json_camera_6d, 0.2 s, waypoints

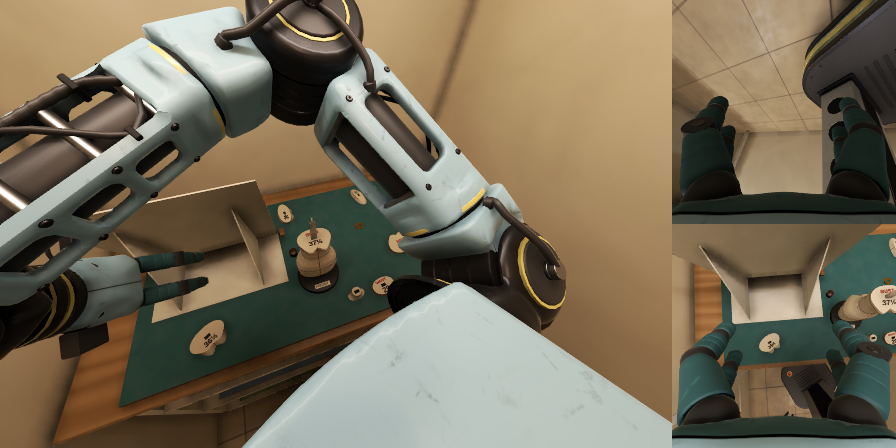R -260 79 320, -14 11 98, 97 -20 16, 101, tips 19 -58 131, 19 58 131, -19 58 131, -19 -58 131. L -109 908 512, 38 73 56, 8 -64 77, 112, tips 19 66 131, 19 -66 131, -19 -66 131, -19 66 131. Base. Head -46 50. Camera 1478, 0 -64 -77
{"right": {"position": [-0.260, 0.079, 0.320], "rotation": [-0.214, -0.973, 0.081, 0.966, -0.199, 0.163], "gripper": 0.101, "thumb": [0.019, -0.058, 0.131], "index": [0.019, 0.058, 0.131], "middle": [-0.019, 0.058, 0.131], "ring": [-0.019, -0.058, 0.131]}, "left": {"position": [-0.109, 0.908, 0.512], "rotation": [-0.919, 0.249, 0.305, 0.083, -0.636, 0.767], "gripper": 0.112, "thumb": [0.019, 0.066, 0.131], "index": [0.019, -0.066, 0.131], "middle": [-0.019, -0.066, 0.131], "ring": [-0.019, 0.066, 0.131]}, "base": [0.000, 0.000, 0.000], "head": [-0.797, 0.880]}

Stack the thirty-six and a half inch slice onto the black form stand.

{"right": {"position": [-0.260, 0.079, 0.320], "rotation": [-0.213, -0.974, 0.081, 0.966, -0.198, 0.164], "gripper": 0.100, "thumb": [0.019, -0.058, 0.131], "index": [0.019, 0.058, 0.131], "middle": [-0.019, 0.058, 0.131], "ring": [-0.019, -0.059, 0.131]}, "left": {"position": [-0.109, 0.909, 0.513], "rotation": [-0.920, 0.247, 0.304, 0.083, -0.635, 0.768], "gripper": 0.112, "thumb": [0.019, 0.066, 0.131], "index": [0.019, -0.066, 0.131], "middle": [-0.019, -0.066, 0.131], "ring": [-0.019, 0.066, 0.131]}, "base": [0.002, 0.005, 0.050], "head": [-0.797, 0.880]}
